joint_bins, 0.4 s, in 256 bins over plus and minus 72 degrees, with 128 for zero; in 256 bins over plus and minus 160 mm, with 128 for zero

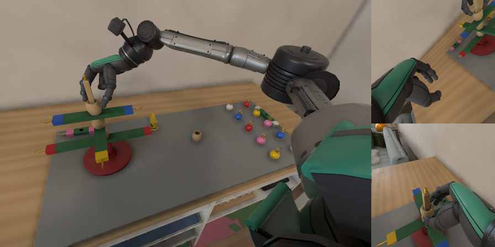R joints 101 56 -90 88 122 -52 6, 574 -143 240, -26 49 -83, 89 46 0, 34, tips 15 22 125, 24 71 126, 6 71 125, -10 41 57, -22 41 52. L joints 93 62 -62 109 86 -76 14, 524 200 308, 1 -1 -100, -85 52 -1, 26, tips 15 -27 124, 24 -67 125, 6 -68 125, -10 -40 66, -22 -39 60. Torso joints 221. Base. Head -40 34. Camera 134 -57 519, 54 -53 -65, -64 -77 10

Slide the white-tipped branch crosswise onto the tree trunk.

133 144 127 137 118 124 144 113 128 127 128 128 130 128 128 130 128 128 127 134 128 128 132 128 128 128 128 128 128 128 68 128 128 128 128 128 128 128 128 128 128 128 128 128 128 128 128 128 128 128 128 128
